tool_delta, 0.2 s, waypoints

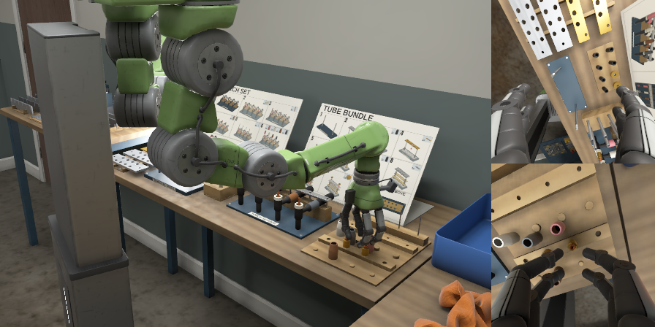R 282 609 1086, 0 100 0, 42 0 -91, 28, tips 19 -22 147, 18 22 147, -18 22 147, -18 -22 147. L -257 460 1661, 0 100 0, 92 0 40, 126, tips 18 74 147, 18 -74 147, -18 -74 147, -18 74 147. Base. Camera 1529, 0 35 93, 100 0 0

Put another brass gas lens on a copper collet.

R501499513500500500499t500500500i500500500m500500500r500500500 L500500500 B500500500
